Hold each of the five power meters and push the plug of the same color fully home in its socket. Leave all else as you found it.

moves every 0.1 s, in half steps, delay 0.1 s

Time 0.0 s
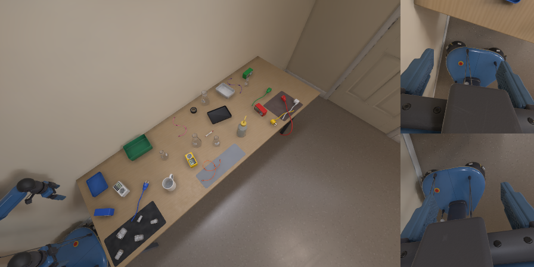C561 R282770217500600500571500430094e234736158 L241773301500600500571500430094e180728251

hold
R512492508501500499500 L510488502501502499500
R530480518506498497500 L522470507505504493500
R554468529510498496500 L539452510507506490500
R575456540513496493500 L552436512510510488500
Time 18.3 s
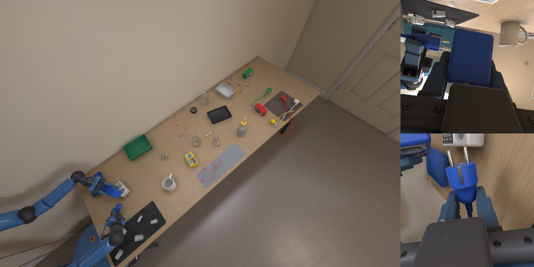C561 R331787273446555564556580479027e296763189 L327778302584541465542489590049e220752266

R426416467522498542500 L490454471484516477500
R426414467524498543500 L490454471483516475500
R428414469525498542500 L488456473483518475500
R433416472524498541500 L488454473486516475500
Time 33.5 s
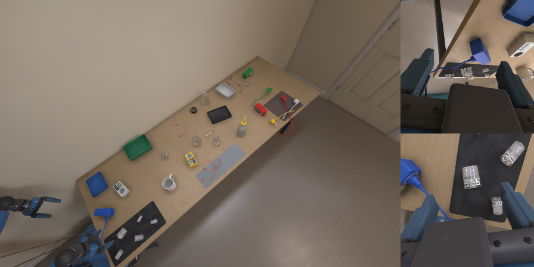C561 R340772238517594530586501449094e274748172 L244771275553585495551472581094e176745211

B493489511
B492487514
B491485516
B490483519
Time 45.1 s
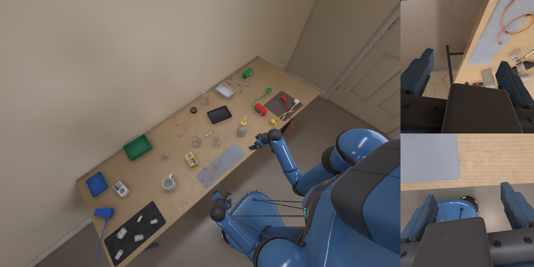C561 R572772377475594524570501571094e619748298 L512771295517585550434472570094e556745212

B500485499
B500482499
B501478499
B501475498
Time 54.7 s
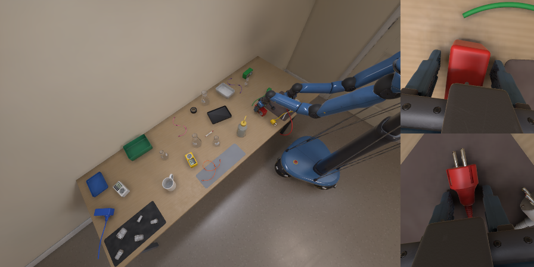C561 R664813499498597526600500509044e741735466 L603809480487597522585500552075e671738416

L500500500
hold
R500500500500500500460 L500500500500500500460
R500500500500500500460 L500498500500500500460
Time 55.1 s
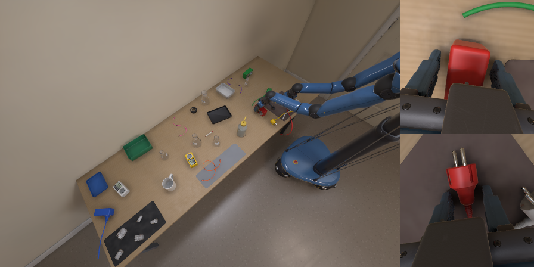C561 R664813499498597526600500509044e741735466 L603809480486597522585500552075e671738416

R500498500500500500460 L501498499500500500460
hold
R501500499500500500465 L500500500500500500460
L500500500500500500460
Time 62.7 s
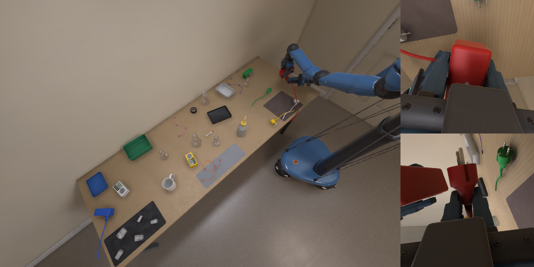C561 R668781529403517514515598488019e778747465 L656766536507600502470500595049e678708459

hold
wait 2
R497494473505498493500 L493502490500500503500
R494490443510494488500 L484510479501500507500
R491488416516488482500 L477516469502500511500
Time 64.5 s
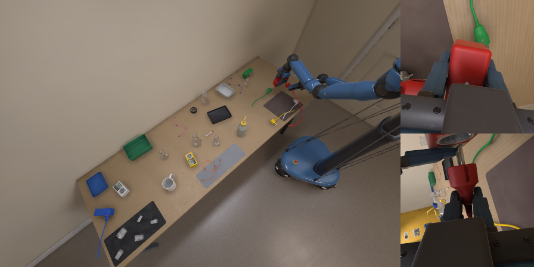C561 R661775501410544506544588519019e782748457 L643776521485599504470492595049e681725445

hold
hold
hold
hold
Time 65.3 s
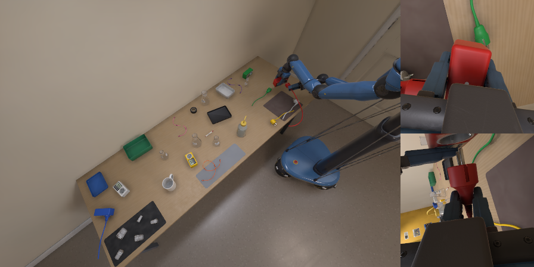C561 R661775501410544506544588519019e782748457 L643776521485599504470492595049e681725445

hold
hold
hold
hold
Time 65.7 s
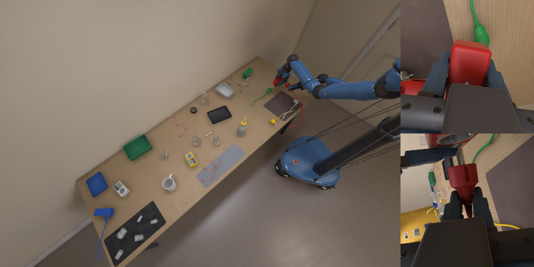C561 R661775501410544506544588519019e782748457 L643776521485599504470492595049e681725445

hold
R497500508504500502500
R492500518
R492498521504498502500
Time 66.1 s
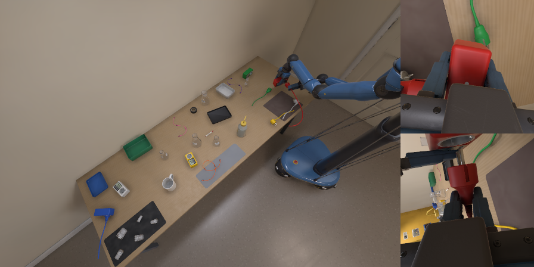C561 R660775503410543507544588521019e781748458 L643776521485599504470492595049e681725445

R493496520
R493496520500500500500
R494498517
R496498517
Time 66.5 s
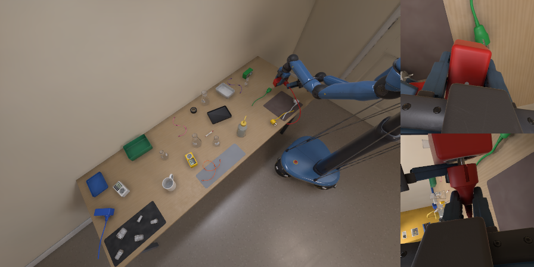C561 R658774507410543507543588522019e778748460 L643776521485599504470492595049e681725445

R496498517
R496496520501498499500
R496496520503496500500
R496496517
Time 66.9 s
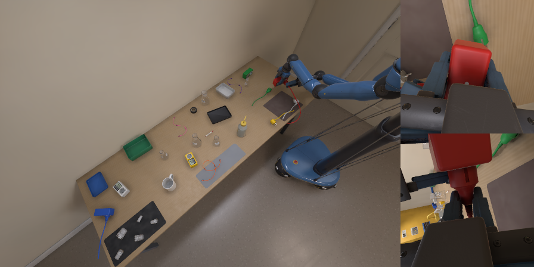C561 R658774510410542504542588523019e776748462 L643775522485599505468491594049e680725445

hold
hold
hold
hold
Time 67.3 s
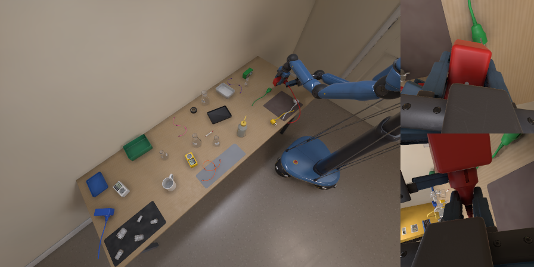C561 R657774511409542504542588524019e776747463 L643775522486599505468490594049e680725445

R497498514 L502502490496504501500
R495498521
R492496529504498499500
R493496536506496500500
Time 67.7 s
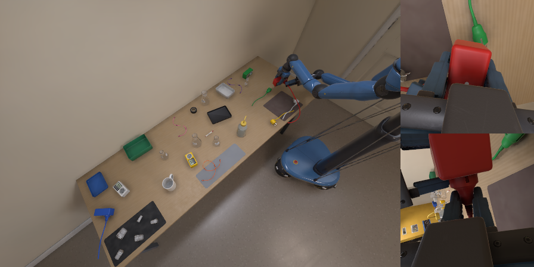C561 R657774513409542503541588525019e774747464 L642775522485599505467490594049e680725445

R491496543507496499500
R489494548506498497500
R490492542504500499500
R490492536
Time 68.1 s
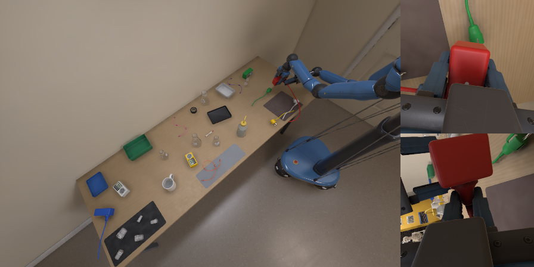C561 R656774517409542496539587530019e771746468 L642774524484599506465488593051e680724446

R490492534
R490492528
R494492511500516500500
R497494494497522500500
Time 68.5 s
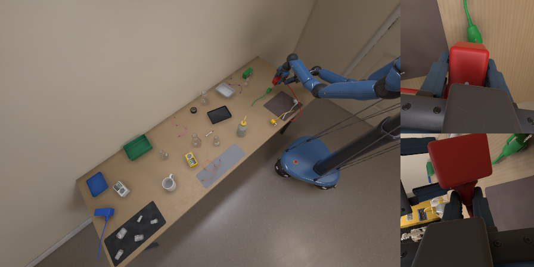C561 R656774517409542497540587529020e771746468 L642775523484599506467489594051e680724446

R498494486497522500500
R498494480497520500500
R501494480496514501500
R502496482
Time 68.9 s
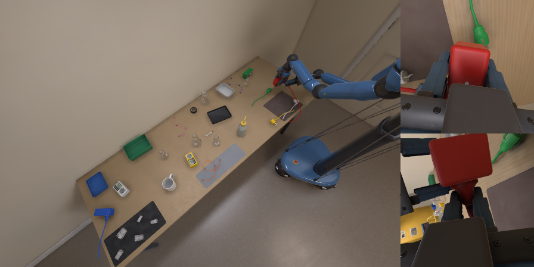C561 R657774513410543508544587521019e775747463 L643775521485599503470492595050e680725445

R502498487499502501500 L501500501
hold
hold
hold
hold
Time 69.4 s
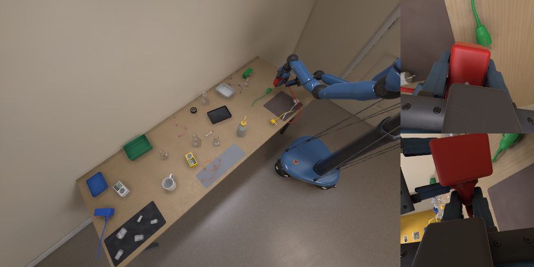C561 R657774512410543509544588520019e776747462 L643776520486599503471493595049e680725445

R499498499500496500512
R498498504501494501500
R498498504
hold
hold
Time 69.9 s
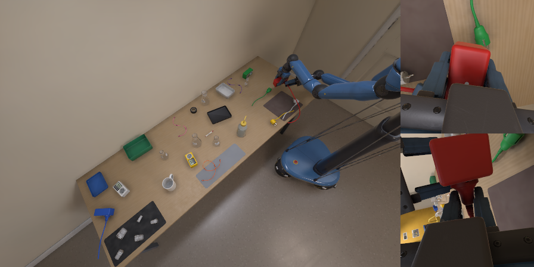C561 R656774513410542507543588522031e775747463 L643776521485599503470492595049e681725445

R504498499
R511494498
R521490497
R536484497
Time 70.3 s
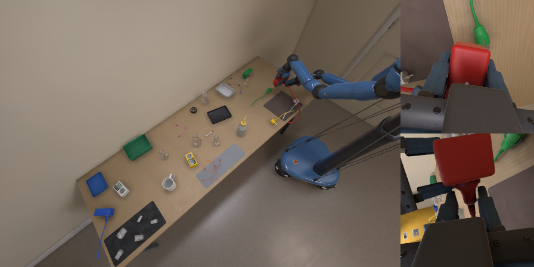C561 R658773513410543507543588522031e777748462 L643776521485599504470492595049e681725445

R545478496
R548476496
R548478496501500499500 L501492499500502500500
R543486509505498490500 L500472503499510501500
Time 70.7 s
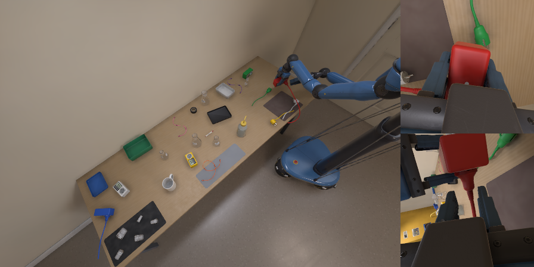C561 R668769512410543507543588522031e784748457 L643776521485599504470492595049e681725445

R539494522509496483500 L495450507500520503500
R547498533515494475500 L494424511501534504500
R558498542520492468500 L494412511500544506500
R563496545521492464500 L497420506498548507500
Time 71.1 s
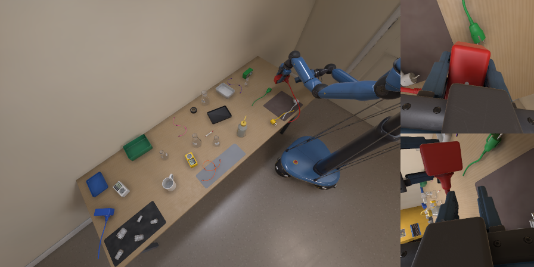C561 R678767517417555508555578531031e783748458 L642763523483598507490491599049e680723446

R564496547521492464500 L499440499498548507500
R564496547521492464500 L500458494498548507500
R567496547521492464500 L500468492500550508500
R566494548521492464500 L499476487500550508500
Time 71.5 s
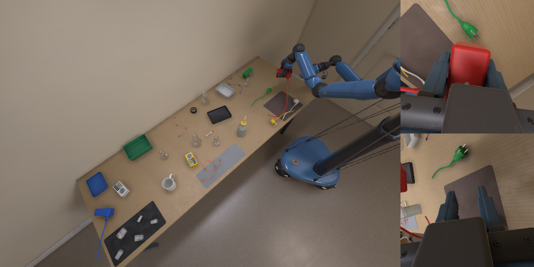C561 R693767527434573514570555546031e781748462 L642751523481597513527492596049e680724445

R566494548521494464500 L498480486498548507500
R566494548521494464500 L498486483498548507500
R566494548521492464500 L497492479498550507500
R560494545518492467500 L494498476498550507500
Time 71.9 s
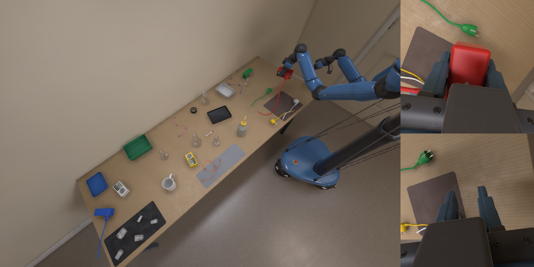C561 R707765538454586523578527556031e778747466 L641748519482596520561495579049e680728441

R555494539517494471500 L494502473500550506500
R547494533515494475500 L487504465501548507500
R537494526514496479500 L478508458500546508500
R521496516508498488500 L456516446498536507500
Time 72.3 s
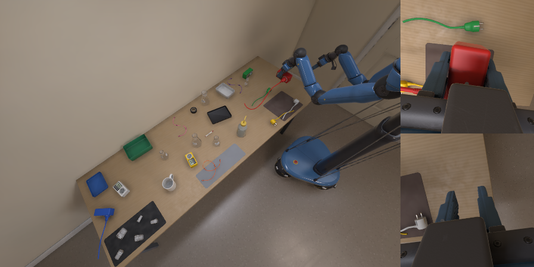C561 R719764546471590532578504562031e777747469 L639749513486595527586499551049e678732434

R507498505 L436522436498524504500
L424524434
L421526434
L419524436
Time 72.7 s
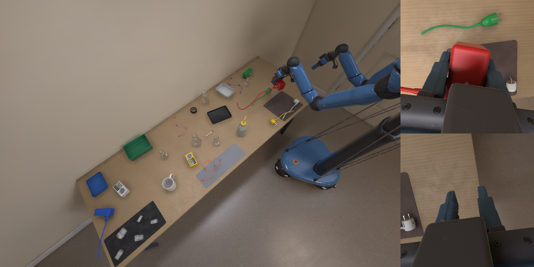C561 R721764547474591533578500562031e777747469 L624754499488595529593501537049e673735425

L422526436
L429536440499498501500
L439552448
L467574467
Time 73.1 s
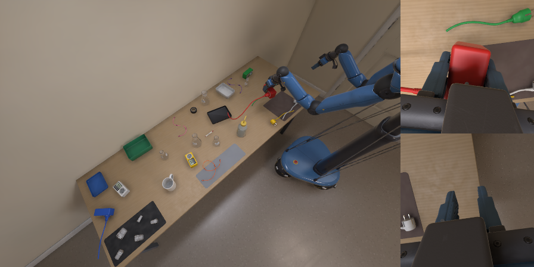C561 R721764547474591533578500562031e777747469 L607762486487595528593501537049e669736418

L496592487
L514602501
L520600507
L518592508
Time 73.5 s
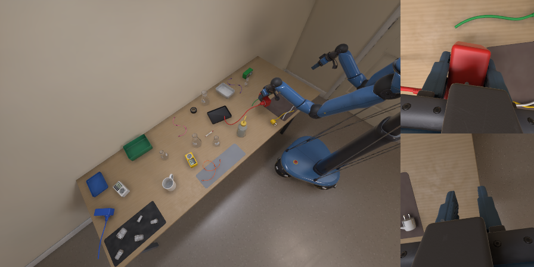C561 R720764547474591533578500562031e777747469 L606783484487595528593501537049e673739414

L513582505
L507572502
L504558502
L504542502
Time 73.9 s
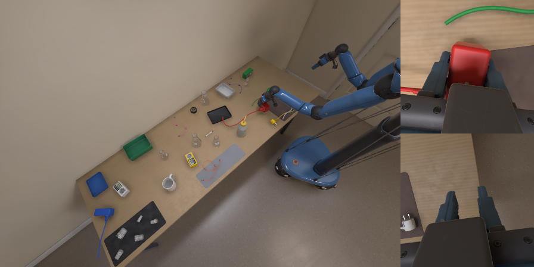C561 R720764547474591533578500562031e777747469 L608801484487595528593502538049e674740414

L503528500
L501520499
L500514500
L500510500
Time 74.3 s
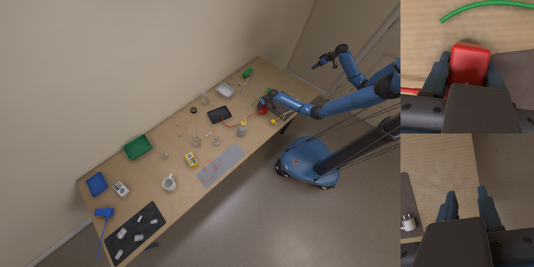C561 R721764547474591533578500562031e777747469 L608808484487595528593502538049e674740414

L501508499
L501504499
hold
hold
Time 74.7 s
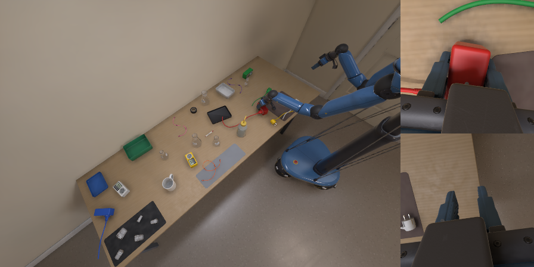C561 R721764547474591533578500562031e777747469 L608809485486595528593502538049e674739415

L500504500501500499518
hold
hold
hold
hold
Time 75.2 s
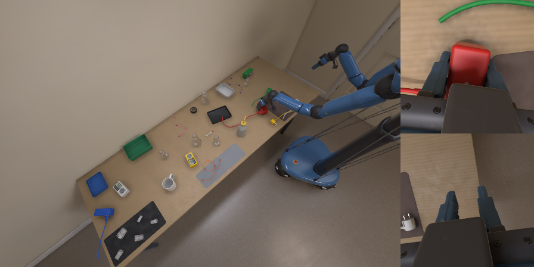C561 R721764547474591533578500562031e777747469 L608809484487595528593502538060e673739415

hold
R500498500
hold
hold
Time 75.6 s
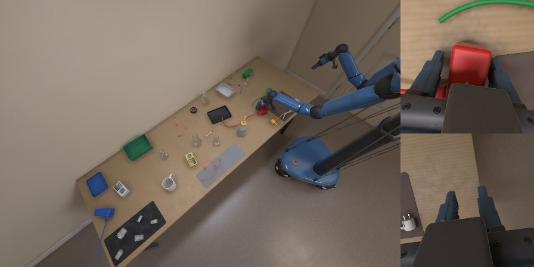C561 R720764547474591533578500562031e777747469 L608809485487595528593501538067e673739414

hold
L503490497
L505476493
L505452490
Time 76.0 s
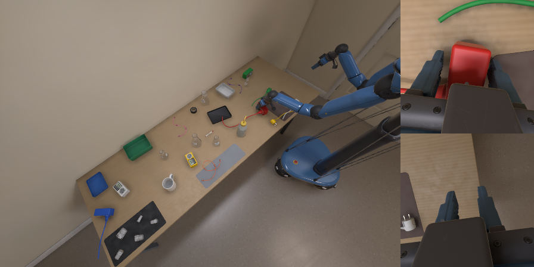C561 R720764547474591533578500562031e777747469 L608808484487595528593501538067e674740413

L506426486
L508414488
L505416493
L500426497
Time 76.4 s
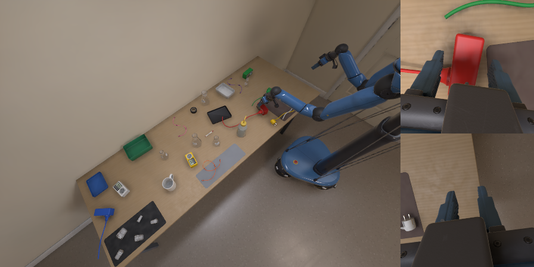C561 R721764547474591533578500562031e777747469 L610792482487595529593502538067e676741411

L500436497
L501454499
L500478500
hold
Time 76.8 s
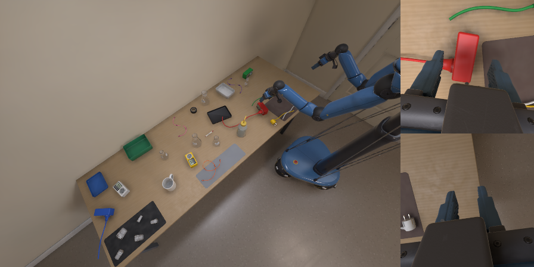C561 R720764547474591533578500562031e777747469 L610780481487595528593501538067e676741412

hold
hold
L520498504497510503527
L541494506494522508500
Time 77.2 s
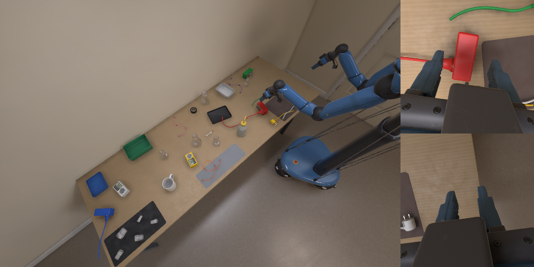C561 R720764547474591533578500562031e777747469 L611780481487595528594502535067e676741412

L562492508492532512500
L576490509492540515500
L582488509491544517500
L583490511491544517500
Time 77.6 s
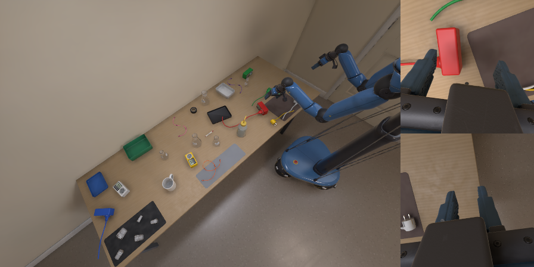C561 R721764547474591533578500562031e777747469 L627778483484595526599515506094e685744409

L582490512492544515500
L580490511492544515500
L580490511489544515500
L579490512489544515500
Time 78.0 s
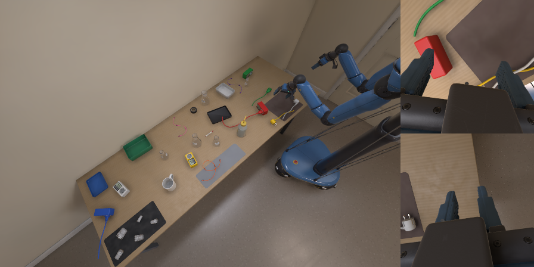C561 R720764547474591533578500562031e777747469 L645775485481595526592526472094e693746405

L573490512491542514500
L566492510494536511500
L551492508495528510500
L537494504495520507500
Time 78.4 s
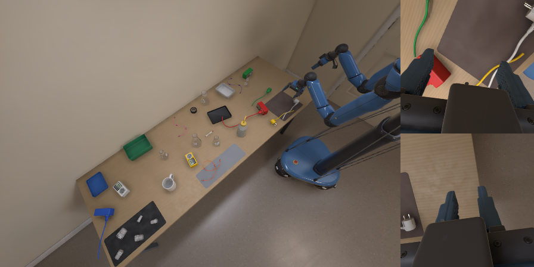C561 R721764547474591533578500562031e777747469 L659773487479594526578533447094e697747402

L518498502
L506500500500502500500
L500500500
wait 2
B504502500
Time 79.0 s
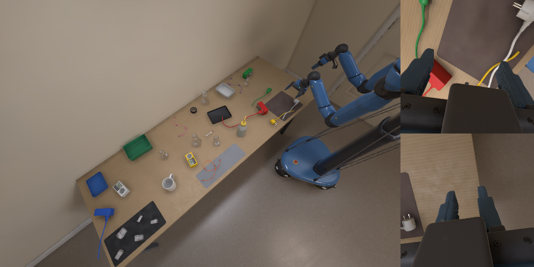C561 R720764547474591533578500562031e777747469 L662773488478594526575533443094e698747402

B511505500
B518508501
B524510501
B529512501
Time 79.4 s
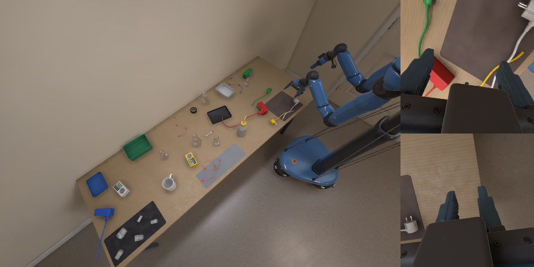C561 R716764550473590533578500562031e770747473 L657773490478594526575534443094e691747405

B532514502
B533515502
B532515501
B530513501
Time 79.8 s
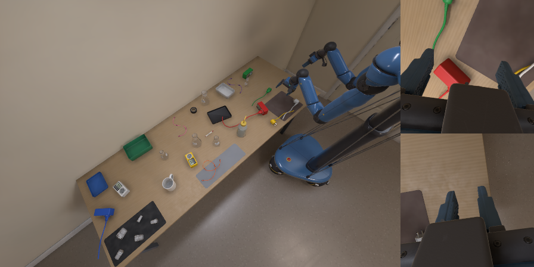C561 R700764557474591533578500563031e756747480 L642773497478594526576533444094e677747412

B526511501
B521509501
B515507501
B508504500
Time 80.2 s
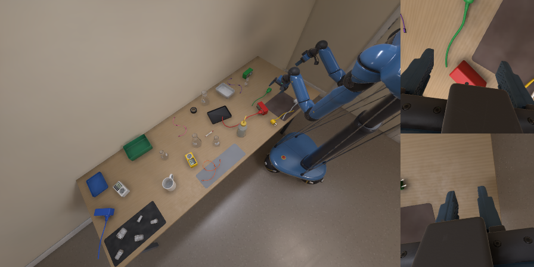C561 R689764563474591533578500563031e746747485 L631773502478594526576533444094e668747417

hold
hold
hold
hold
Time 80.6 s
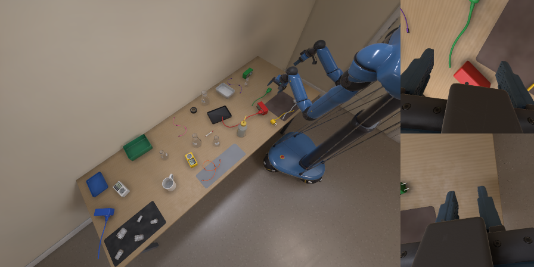C561 R689764563473591533578500563031e746747485 L630773503478594526576533444094e667747417

hold
L497504503
L499514514499502493500
L503528527499504487500
